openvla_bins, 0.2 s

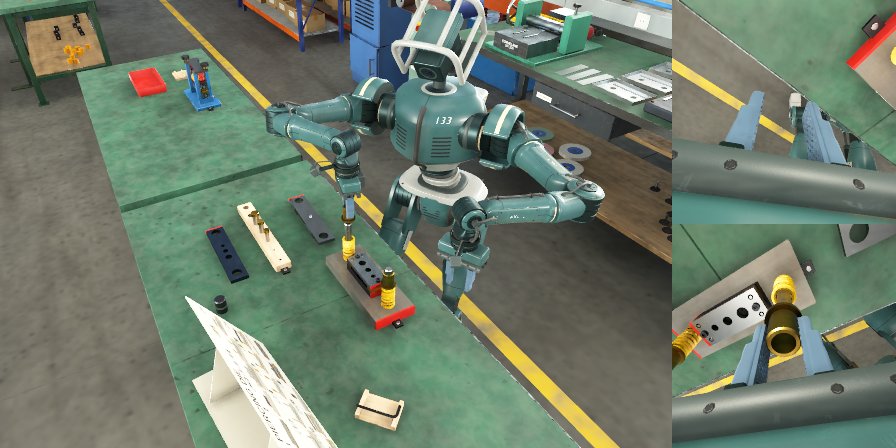R 35 -38 1472, 4 80 60, -21 -58 78, 29. L 304 143 1305, 4 80 60, -79 -34 51, 40. Base. Camera 1067, -4 -79 -61

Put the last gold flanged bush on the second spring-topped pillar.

127 133 132 129 128 128 0 128 128 128 128 128 128 92 128 128 128
